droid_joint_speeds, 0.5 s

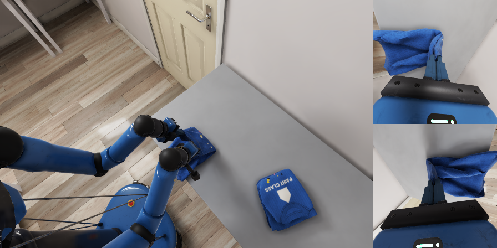R joints -22 15 118 -5 -102 -72, 550 -46 135, 50 11 -86, -87 0 -50, 5. L joints -20 14 119 -4 -103 -74, 550 63 136, 50 -10 -86, 87 0 50, 5. Torso joints 616. Base. Camera 407 -294 985, 20 39 -90, 78 -62 -9

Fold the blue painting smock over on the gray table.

[-0.11, -0.39, 0.26, -0.13, 0.41, 0.05, 0.92, -0.09, -0.40, 0.26, -0.09, 0.42, 0.03, 1.00, 0.000, 0.000, 0.000, 0.000]
